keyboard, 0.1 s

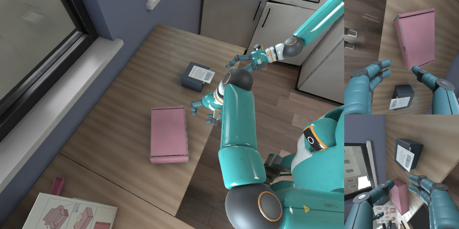R 236 660 575, -84 54 4, 53 84 -4, 30, tips 0 -24 145, 12 23 147, -12 22 146. L 85 629 329, -30 95 9, -92 -31 24, 44, tips 0 31 145, 12 -30 147, -12 -30 147. Base. Camera 824, -4 88 47, 100 4 0

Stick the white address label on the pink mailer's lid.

R> a3 f8 L> a10 f1 s2 q1
